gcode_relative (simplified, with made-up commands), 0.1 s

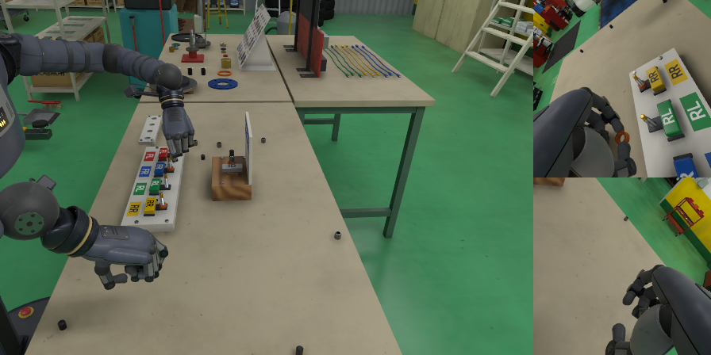R 399 -419 124, 6 1 -100, 96 26 6, 15, tips 17 26 106, 17 68 108, 7 44 74, -10 40 66, -21 39 59. L 479 37 91, 0 -6 -100, -8 100 -6, 6, tips 17 -31 106, 18 -59 108, 7 -45 64, -10 -42 57, -22 -41 52. Base. Camera 475 -926 621, 22 82 -52, 97 -24 3

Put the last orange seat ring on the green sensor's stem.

T1 G91 G1 X0.0 Y0.0 Z0.0 A0.0 B0.0 C0.0 S14.3
T2 G91 G1 X-5.2 Y-7.2 Z-4.6 A0.1 B0.2 C-0.9 S3.1
